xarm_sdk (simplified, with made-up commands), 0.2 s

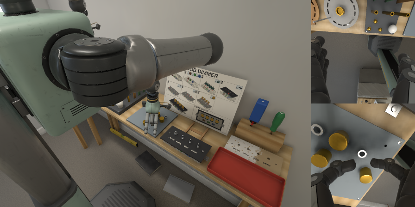R 402 -47 28, -5 -2 -100, -87 -49 5, 23, tips 0 -21 129, 23 100 131, 0 20 131, -23 102 129. L 389 387 349, 0 0 -100, 0 -100 0, 126, tips 0 76 145, 23 -74 147, 0 -74 147, -23 -74 147. Base. Camera -64 -496 654, 58 54 -61, 64 -77 -6
right.set_servo_cartesian([402.4, -47.0, 27.8, 177.1, 0.2, -61.0])
right.set_gripper_position(156)
right.move_thumb(0.0, -21.2, 128.8)
right.move_index(23.0, 100.3, 131.3)
right.move_middle(0.0, 19.6, 130.9)
right.move_ring(-23.0, 102.4, 129.2)
left.set_servo_cartesian([388.7, 387.3, 349.4, 179.9, 0.1, 0.0])
left.set_gripper_position(850)
left.move_thumb(0.0, 75.7, 144.9)
left.move_index(23.0, -74.1, 146.5)
left.move_middle(0.0, -74.1, 146.5)
left.move_ring(-23.0, -74.1, 146.5)
base.move(0.0, 0.0, 0.0)

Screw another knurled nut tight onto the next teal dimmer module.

right.set_servo_cartesian([400.3, -49.2, 26.3, 177.1, -0.1, -60.2])
right.set_gripper_position(155)
right.move_thumb(0.0, -21.2, 128.9)
right.move_index(23.0, 103.5, 128.1)
right.move_middle(0.0, 19.5, 131.0)
left.set_servo_cartesian([388.8, 387.6, 349.2, 179.9, 0.2, 0.0])
base.move(0.0, -0.1, 0.0)
